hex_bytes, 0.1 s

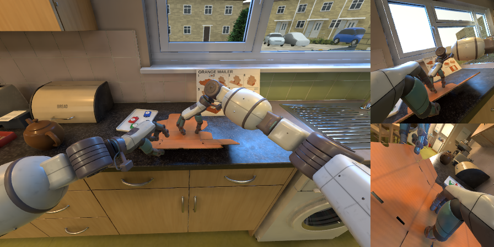R 27 466 620, 0 100 0, -100 0 -4, 49, tips 21 23 153, 30 93 155, 6 93 154. L -87 375 423, 49 78 39, -24 55 -80, 29, tips 21 -24 153, 22 -93 155, 9 -54 93. Base. Head 0 34. Camera 490, 0 56 83, 100 0 0

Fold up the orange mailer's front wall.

8127FF75380080080094E8008008008008008008008008007FC81580A800800800BEB7FA814801800800800800800800800800800800800
